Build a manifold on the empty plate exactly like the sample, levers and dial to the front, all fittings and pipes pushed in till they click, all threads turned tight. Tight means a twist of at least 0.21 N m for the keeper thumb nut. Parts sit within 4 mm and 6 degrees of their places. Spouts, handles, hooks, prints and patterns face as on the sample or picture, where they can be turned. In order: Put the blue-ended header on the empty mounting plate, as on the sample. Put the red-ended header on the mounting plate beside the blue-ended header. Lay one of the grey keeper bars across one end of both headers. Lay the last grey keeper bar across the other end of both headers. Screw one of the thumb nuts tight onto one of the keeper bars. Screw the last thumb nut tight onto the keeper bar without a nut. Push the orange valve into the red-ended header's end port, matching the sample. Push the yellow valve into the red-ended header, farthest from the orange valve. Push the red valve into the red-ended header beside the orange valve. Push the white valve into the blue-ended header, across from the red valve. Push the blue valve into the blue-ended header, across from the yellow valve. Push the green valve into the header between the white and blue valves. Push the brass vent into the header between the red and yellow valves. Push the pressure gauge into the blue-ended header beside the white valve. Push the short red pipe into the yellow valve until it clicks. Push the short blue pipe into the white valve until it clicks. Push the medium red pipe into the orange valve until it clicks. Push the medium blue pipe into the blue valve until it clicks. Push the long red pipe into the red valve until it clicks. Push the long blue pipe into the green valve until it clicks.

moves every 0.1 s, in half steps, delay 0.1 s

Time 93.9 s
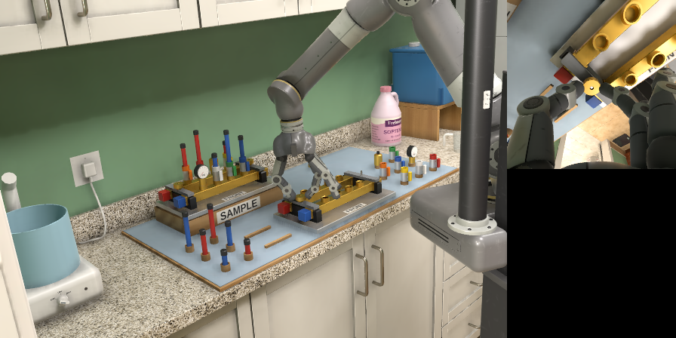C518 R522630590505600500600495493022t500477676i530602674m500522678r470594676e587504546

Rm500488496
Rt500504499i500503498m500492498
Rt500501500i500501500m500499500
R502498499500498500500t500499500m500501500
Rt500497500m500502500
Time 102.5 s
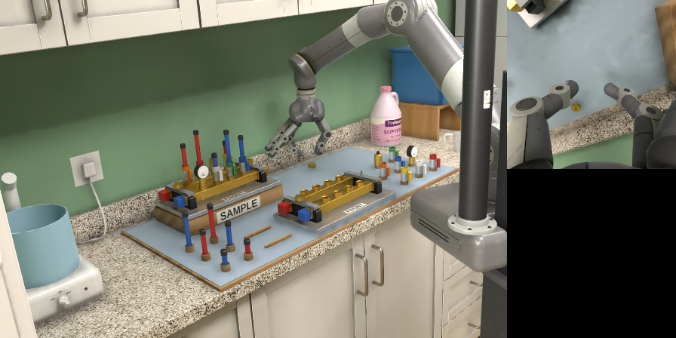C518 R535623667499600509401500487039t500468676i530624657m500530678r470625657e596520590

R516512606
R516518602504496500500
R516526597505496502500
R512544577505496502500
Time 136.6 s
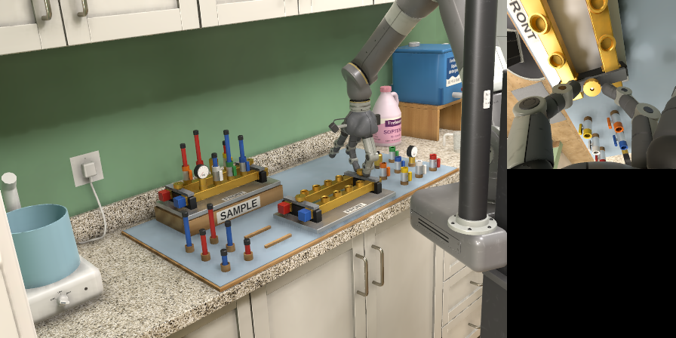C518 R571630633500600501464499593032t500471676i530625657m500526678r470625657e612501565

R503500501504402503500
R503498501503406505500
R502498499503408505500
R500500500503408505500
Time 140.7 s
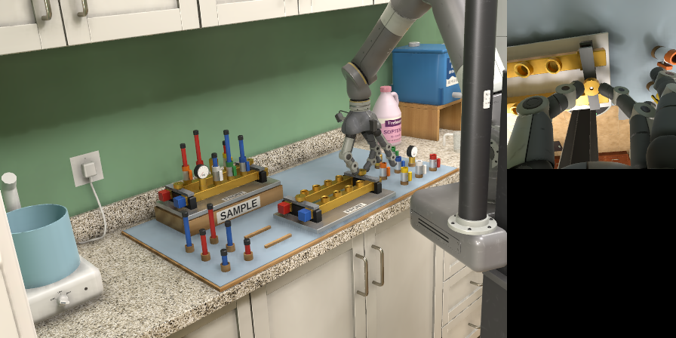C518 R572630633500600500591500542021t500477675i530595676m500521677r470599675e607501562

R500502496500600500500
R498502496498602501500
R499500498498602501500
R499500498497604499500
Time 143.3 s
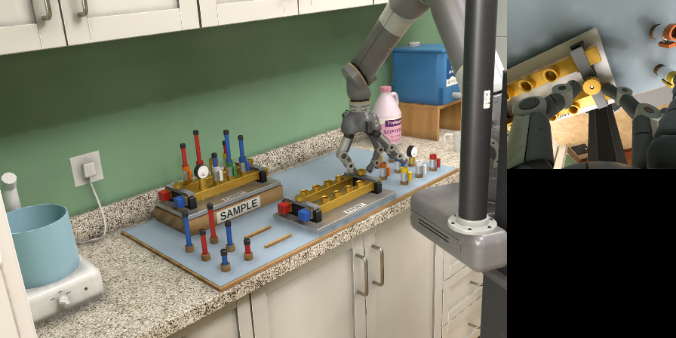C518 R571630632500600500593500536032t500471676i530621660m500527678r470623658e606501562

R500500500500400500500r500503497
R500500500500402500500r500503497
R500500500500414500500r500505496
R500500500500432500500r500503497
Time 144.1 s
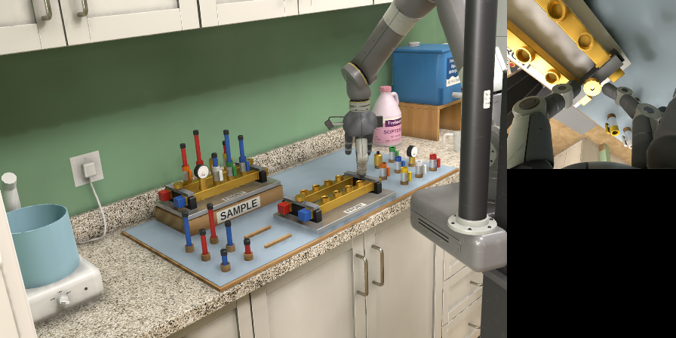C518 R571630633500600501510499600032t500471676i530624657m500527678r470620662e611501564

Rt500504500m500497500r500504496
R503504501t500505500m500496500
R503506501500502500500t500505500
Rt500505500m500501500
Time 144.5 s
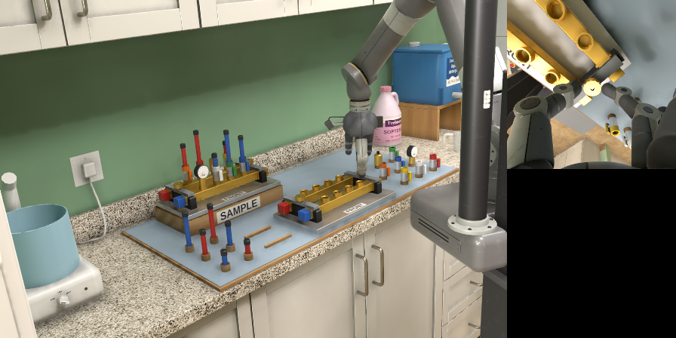C518 R572630633500600501510499599028t500474676i530625657m500525678r470620662e610501564

R500502500500502500500t500501500m500499500
Rt500511496i500498502m500482494r500503498
R501500502500506500500t500523490i500494505m500464483r500499501
R500500500500526500500t500531485i500493506m500454474r500495504
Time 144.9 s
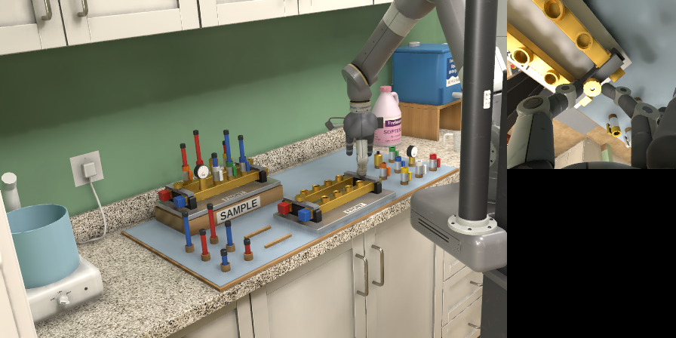C518 R572631633500600501512500599024t500476676i530624657m500524678r470621661e610501565

R500498500500550500500t500531485i500492506r500491507
R498498501500574500500t500531485i500492506m500455475r500491506
R500498500500592500500i500492506r500492506
R500498500500600500500i500492505r500492505
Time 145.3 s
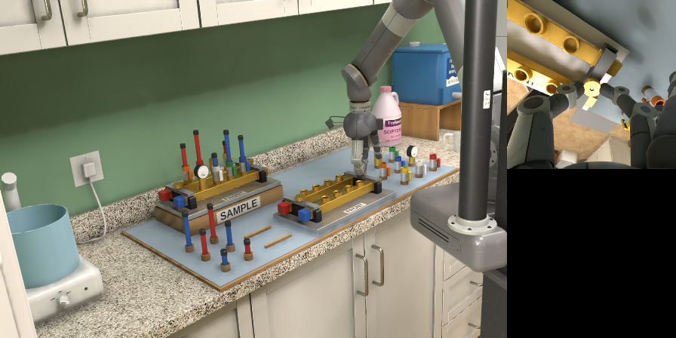C518 R572631633500600500546500589020t500478675i530615665m500521677r470613666e609501564

R500498500500600500500i500492505r500492505
R500498500500592500500i500492505r500496502
R500498500500580500500i500492505r500496502
R500498500500562500500r500496502
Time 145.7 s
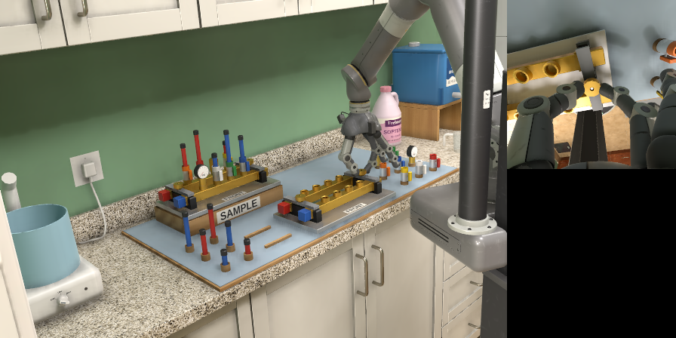C518 R572631633500600500593500536020t500478675i530606671m500521677r470604672e606501562

R501498502501544502500r500495502
R501498502501524502500
R502498499500510500500r500496502
Rr500495502
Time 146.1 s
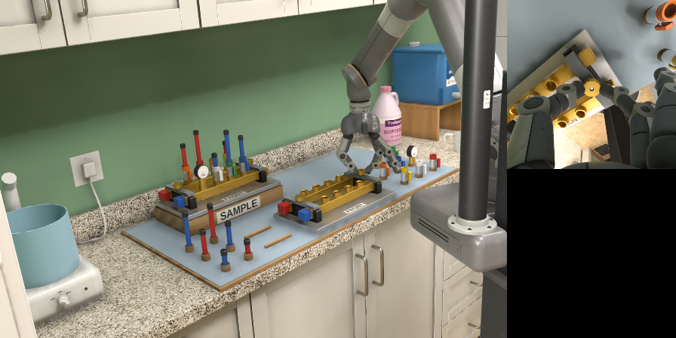C518 R571631633500600501600500503020t500478675i530600675m500521677r470599674e605501562

hold
Rt500524490m500465484r500498501
Rt500508497m500487496r500502499
Rt500499500m500501500r500503499
Rt500498500m500502500
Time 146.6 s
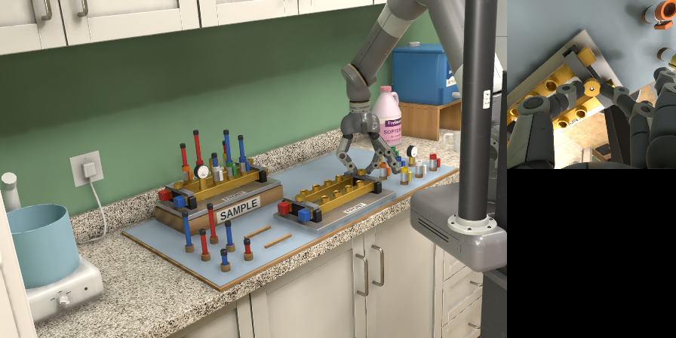C518 R571631633500600501600500503021t500477675i530600675m500522677r470595676e605501562

R500500500t500497500m500503500
Rt500497500m500503500
hold
Rt500498500i500503498m500501500r500503498
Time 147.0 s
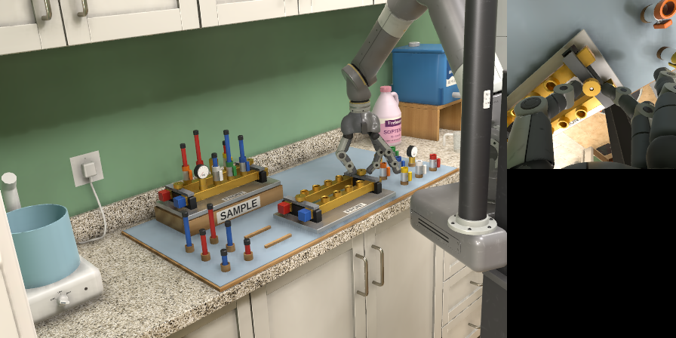C518 R572631633500600500600500502029t500473676i530600675m500526677r470598675e605501562

Rt500498500i500514491m500501500r500515491
Rt500498500i500515491m500501500r500518489
R500498500t500498500i500515489m500502500r500519488
R500488500i500512490r500513491
R503474501i500510492r500508493
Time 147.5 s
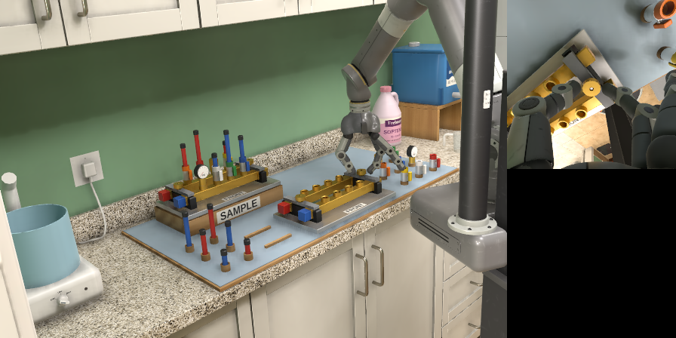C518 R572631633500600500600500501032t500471676i530613667m500527678r470613666e605501562

R511454512r500504496
R523444528499502498500r500504496
R543464554498506496500r500503497
R558494574498508496500
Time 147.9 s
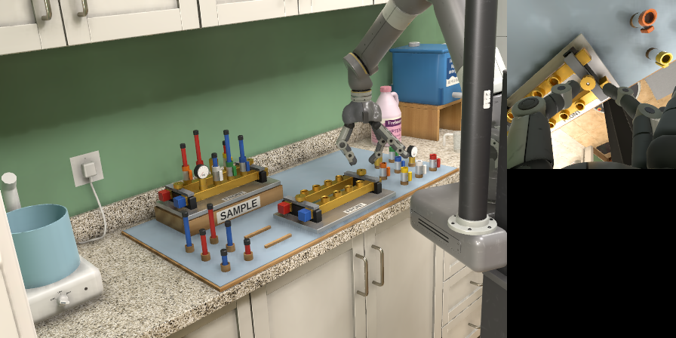C518 R573623635500600501600500501034t500470676i530624657m500528678r470620661e608500559

R565510584500506496500r500503497
R566514581500506496500i500500499r500503497
R557524568500506496500r500503497
R543538554501506497500i500501499r500503497
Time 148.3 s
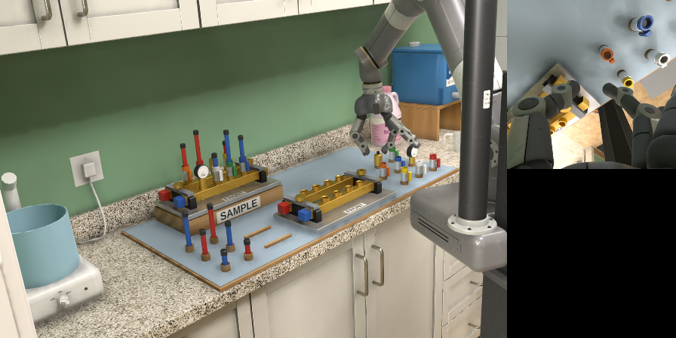C518 R588622653503600499600497496034t500470676i530624658m500528678r470618663e606504570

R523538533r500503497
R508530512i500503497r500504496
R500516500502500499500i500504496
Rr500506495
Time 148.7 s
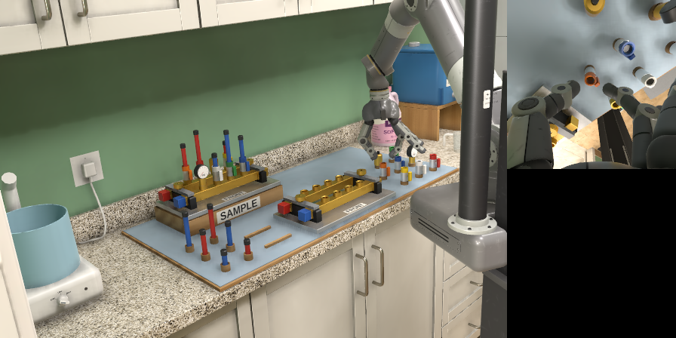C518 R594630660505600499600495493034t500470676i530622660m500528678r470616665e604509578

R500500500
hold
R502502499r500505496
R500512500r500505496e505502506
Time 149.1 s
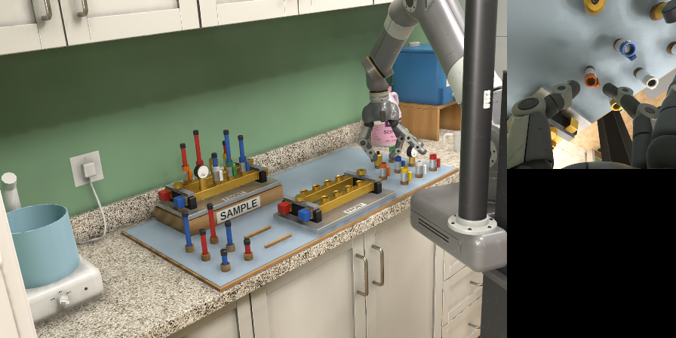C518 R594630660505600499600495493034t500470676i530621660m500528678r470618663e604509578

R501524502r500505496
R501530502r500504496
R498528501
R500516500
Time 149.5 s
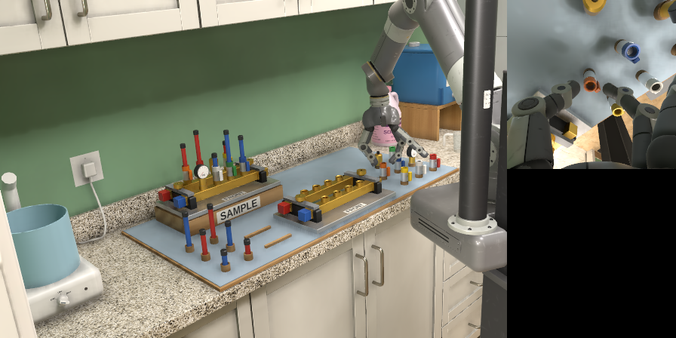C518 R594635660505600499600495493034t500470676i530621660m500528678r470623659e604510580

hold
R500500500
hold
hold
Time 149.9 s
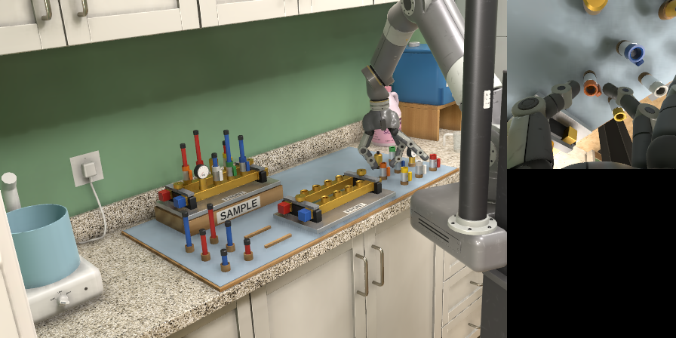C518 R594637661505600499600495493034t500470676i530621660m500528678r470624657e604511581

hold
Rt500508500i500504497m500493500
Rt500512500m500489500
Rt500512500m500489500
Rt500503499i500501499m500496499
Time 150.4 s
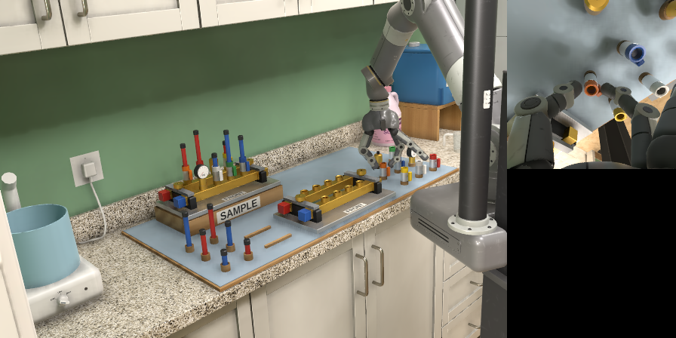C518 R594637661505600500600495493024t500475676i530623658m500523678r470624657e603511581

Rt500512495i500496503m500481492r500495504
Rt500523489i500493506m500464481r500493506
Rt500530484i500493506m500456473r500492506
R500498500i500492506m500457474r500492506
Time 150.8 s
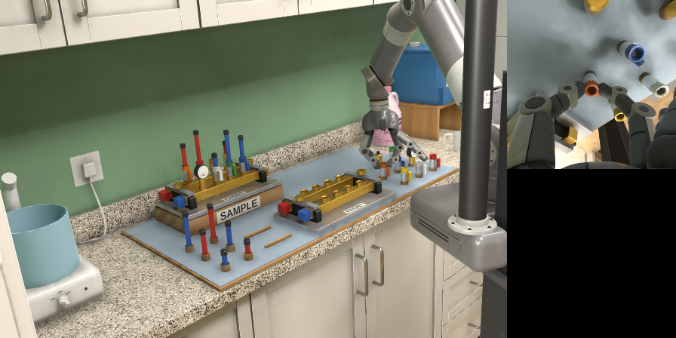C518 R594637661505600500600495493015t500480675i530621660m500518677r470621660e603511581

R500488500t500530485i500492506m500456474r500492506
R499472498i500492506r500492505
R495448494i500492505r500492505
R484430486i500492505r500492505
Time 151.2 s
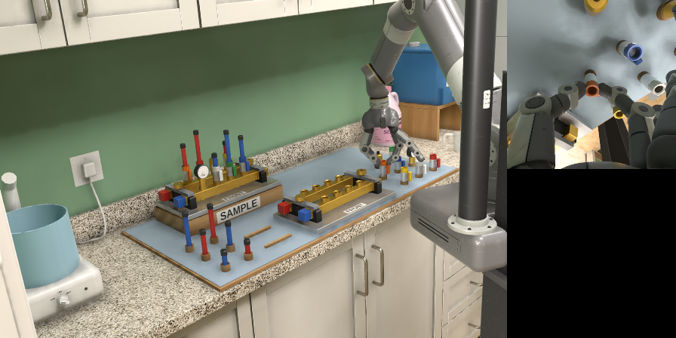C518 R594634660505600500600495493014t500481675i530612667m500518677r470611667e604510580

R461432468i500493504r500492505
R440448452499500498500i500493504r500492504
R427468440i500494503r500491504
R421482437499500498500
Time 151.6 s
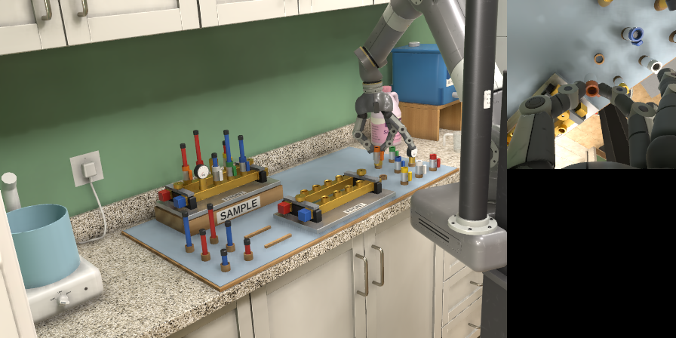C518 R586621654505600500600495493014t500481675i530603673m500518677r470601673e605505570

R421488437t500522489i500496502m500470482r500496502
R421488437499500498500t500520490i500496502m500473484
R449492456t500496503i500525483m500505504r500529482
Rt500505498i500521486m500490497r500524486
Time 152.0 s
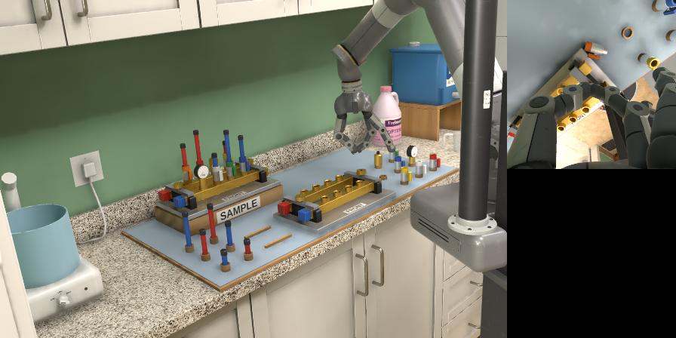C518 R568617640507600500600493493000t500489672i530597675m500506672r470595676e603502562

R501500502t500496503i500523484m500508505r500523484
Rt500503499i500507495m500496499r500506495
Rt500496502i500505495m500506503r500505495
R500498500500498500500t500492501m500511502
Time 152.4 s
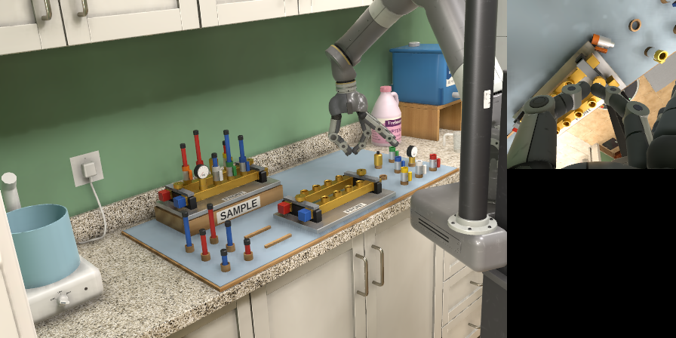C518 R566617638507600500600493493000t500486674i530623658m500509676r470622659e602502561

R505496502503494501500t500489502i500503497m500514503
R509494504503484501500t500491501i500503497m500511501
R518502509506464504500i500503497
R525510514510448506500i500503497
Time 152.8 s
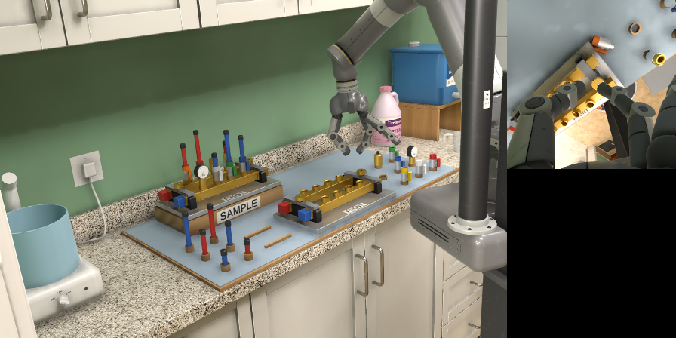C518 R567616639506600501600494499019t500478676i530621660m500520678r470624657e603501560

R531514516510440506500i500503497
R531516516511438508500i500503497
R530518519510438511500
R531516518508438512500i500503497
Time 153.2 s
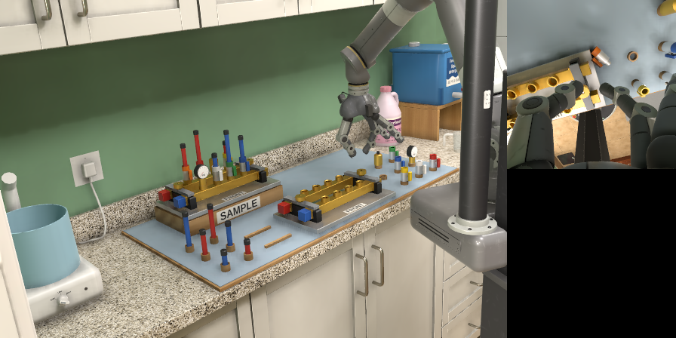C518 R572619642500600509593496536024t500475676i530619662m500523678r470624657e610499559

R531514518505440511500i500503497
R531516518505442511500
R529524517504442512500
R529532517502444513500
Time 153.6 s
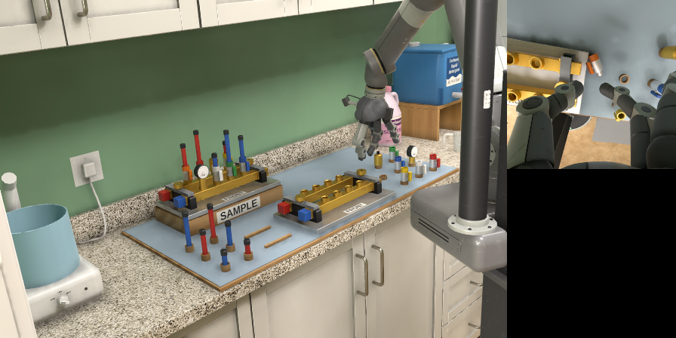C518 R579623646486598511563500578024t500475676i530616665m500523678r470624657e616499561

R523546515501452511500i500506495
R517558512502466508500
R510554506500480504500
R505536502i500505496
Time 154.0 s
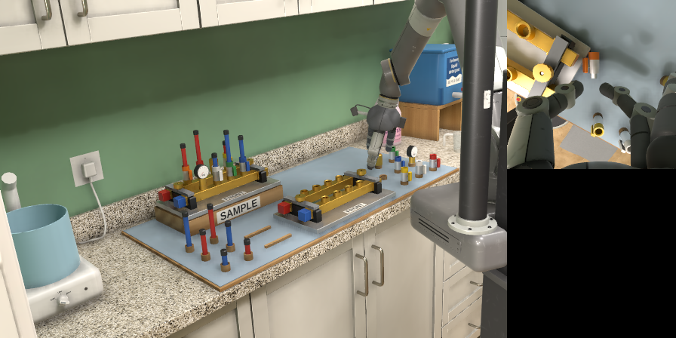C518 R584632649475597505532503595024t500475676i530617664m500523678r470624657e619502572

R500518500i500505496
Ri500505496
Ri500504496
hold
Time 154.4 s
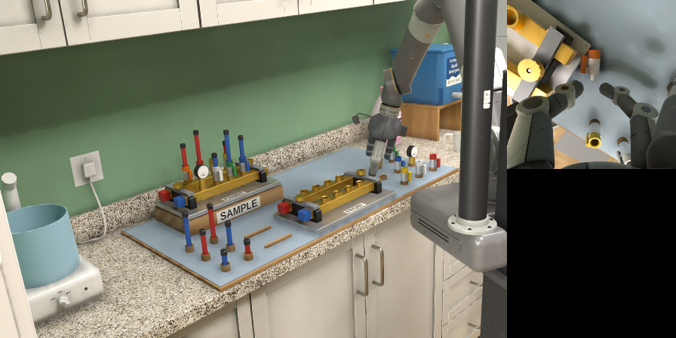C518 R584638650474597504529504596024t500475676i530621660m500523678r470624657e619504576

hold
R500508500
R498520501
R496530502
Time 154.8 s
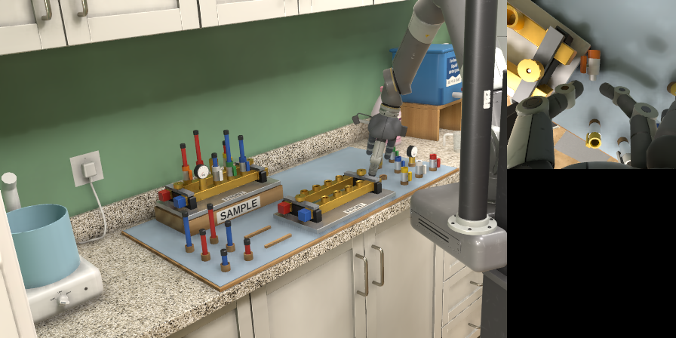C518 R584638650474597504529503596024t500475676i530624657m500523678r470624657e619505576

R495534503
R492528502
R490518503
R492506502
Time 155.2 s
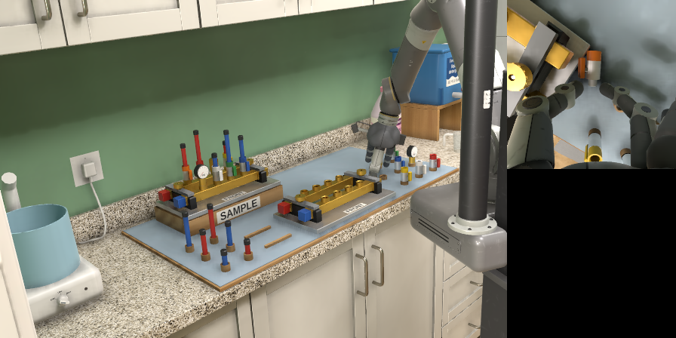C518 R583645650474597504529504596024t500475676i530624657m500523678r470624657e618507580

R496502500
hold
Rm500501501
Rt500502500m500500501
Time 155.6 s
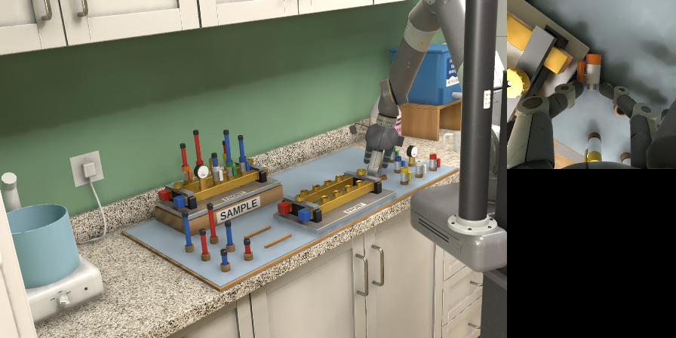C518 R582646650474597504529503596023t500475676i530624657m500522677r470624657e617508581

R500502500500498500500t500505500m500497501
Rt500505500m500496501
Rt500505500m500496500
Rt500505500m500495500
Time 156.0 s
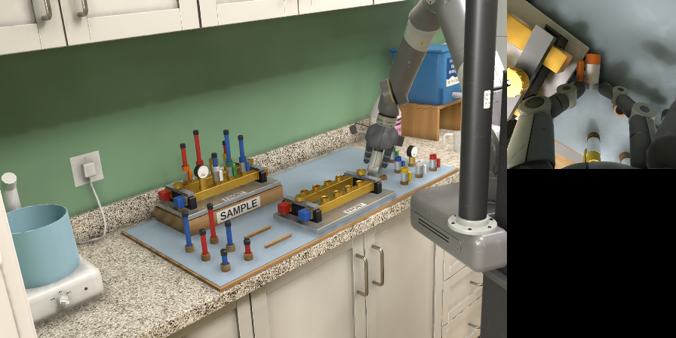C518 R582645651475597505528503596018t500479676i530624657m500520678r470624657e617508581

Rm500494500
Rt500501499m500497499
Rt500507497i500496503m500488495r500498502
Rt500512495i500493506m500480491r500495504
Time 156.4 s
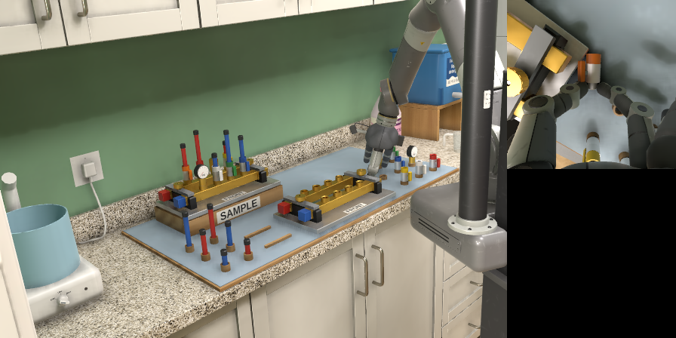C518 R582645651475597505528503596012t500483676i530624657m500518679r470624657e617508581

Rt500515494i500492506m500478491r500493506
Ri500492506m500480492r500492506
Rt500509497i500492506m500488496r500492506
R496496504i500492505m500487495r500492506
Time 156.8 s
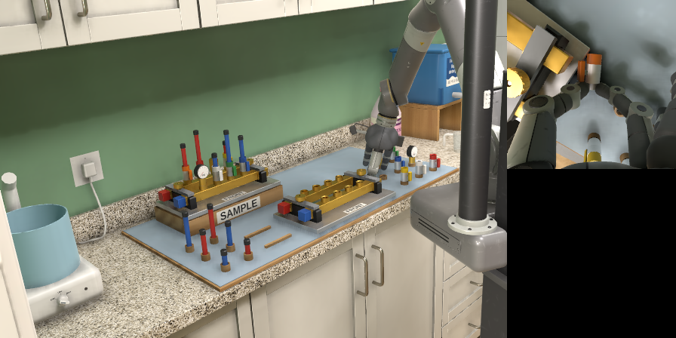C518 R582646650474597504528503596008t500484675i530616664m500515677r470618662e617508581

R491490509t500511496i500492505m500484494r500492505
R483488515500492500500t500508497i500492505m500488496r500492505
R477490521500482500500t500506498i500492505m500491497r500492505
R475496526500472500500i500492504r500492504
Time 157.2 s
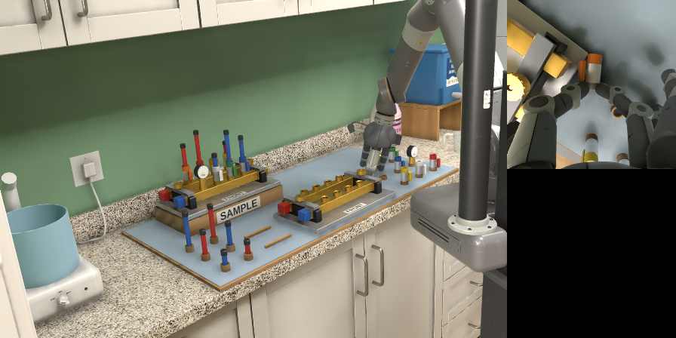C518 R580644652474597503526503597008t500484675i530606670m500516678r470608669e616508582

R479498529501464502500t500507497i500492504m500488496r500493504
R489500530501460502500t500509496i500493503m500486494r500493504
R496500531500458500500t500510496m500485494
R500502531500458500500t500511495m500483493r500495503
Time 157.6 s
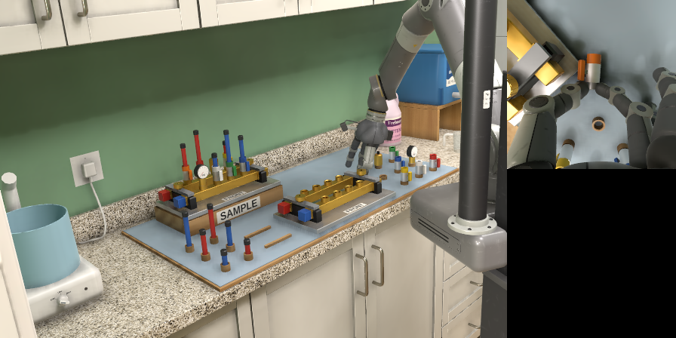C518 R576644658474597497500503600009t500484675i530597675m500516678r470599674e616513588

R497502530501456502500t500512495i500499501m500481492
R499502530501458502500r500498501
R500502527500458500500m500482492
R501504524500458500500
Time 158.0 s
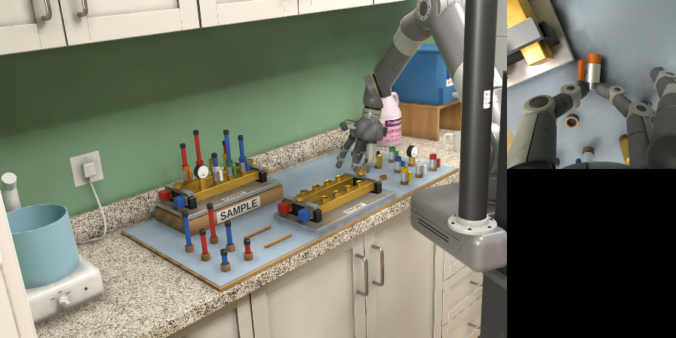C518 R576644664476596490472503596008t500484675i530595676m500515677r470595676e617519597

R500506522500458500500
R499508516500462500500
R499508512500470500500
R496508506497480499500
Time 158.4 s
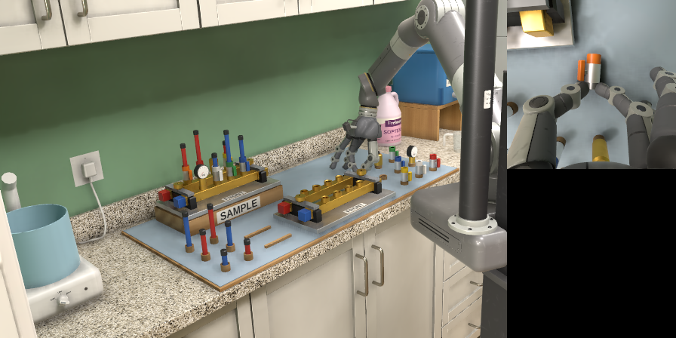C518 R576645670481597483441502580008t500484675i530595676m500515677r470594677e618525602

hold
hold
Rt500511495m500484493
R496504496495496498500t500505498m500493497
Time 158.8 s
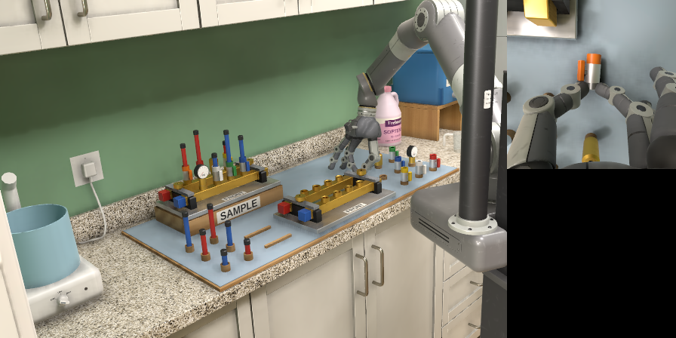C518 R577645671482597483434501575008t500484675i530595676m500515677r470594677e618526604

R496496497t500499500m500501500
R497484499496500497500t500498500m500501500
R496468496505502493500t500497500m500502500r500499500
R493458490514500488500t500496500m500503500
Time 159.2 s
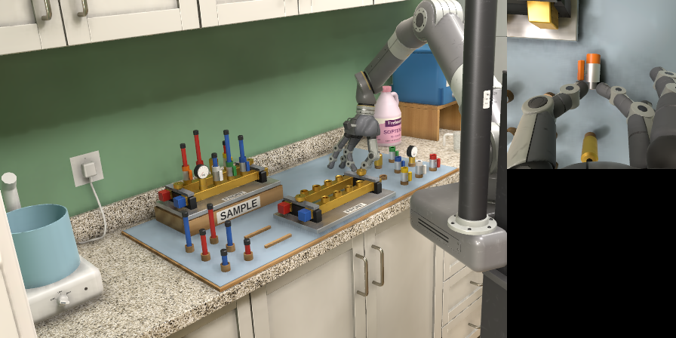C518 R576643671483597482434503575011t500483675i530595676m500517678r470595676e617526603

R485460483520500483500t500493500i500512494m500505500r500512494
R479468481523500479500i500517491m500505500r500517491
R476472479525500478500t500495500i500520488r500521488
R478472478525500478500i500516489r500518488
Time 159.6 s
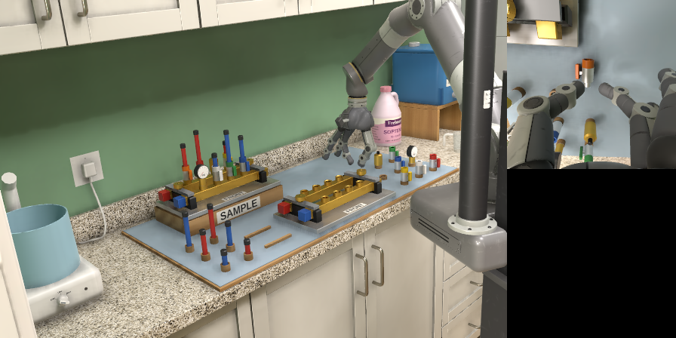C518 R573635668496600497434499575022t500477675i530607670m500522678r470607670e611517593

R482476482522500482500i500513490r500514490
R487484488516500487500i500509493r500508493
R496492496508500494500
Ri500502498r500504497
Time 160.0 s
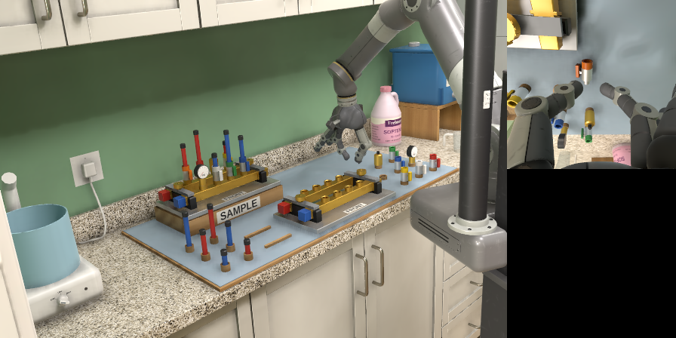C518 R570630665507599511434496575025t500475676i530622659m500523678r470622660e605511582

Rr500503497
Ri500501499r500504496
Rt500499501i500504496r500502498
Rt500490504m500510503r500501499
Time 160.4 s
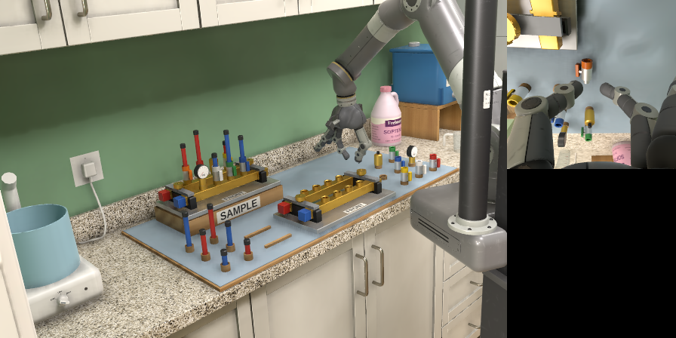C518 R570630665508599512434496575025t500475676i530622660m500523678r470624657e605511582

Rt500469507i500504497m500531506
Rt500448504m500549504
Rt500443497i500502498m500555497
Rt500460494m500539494
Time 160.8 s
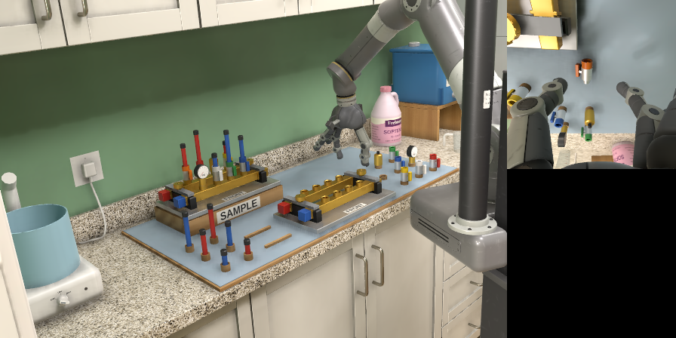C518 R570630665508599512434496575080t500449683i530624657m500552684r470624657e605511582

Rt500478493
hold
hold
R499506498t500501499m500497500
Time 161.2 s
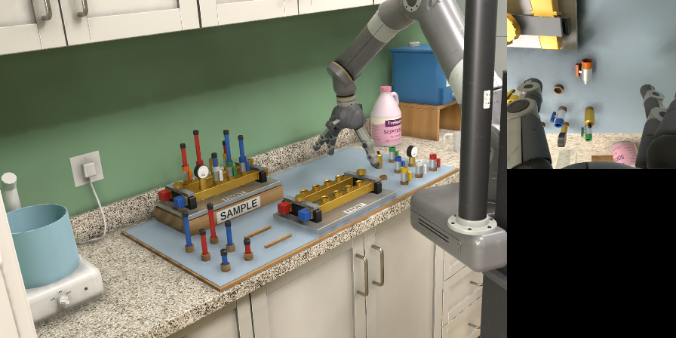C518 R570630665508599512434496575152t500410677i530625657m500590678r470624657e605511582

R499514498t500510500m500488500
R502524499503500496500t500511500
R504530498506500495500t500510499m500490499
R507528492518502486500t500508499m500490499
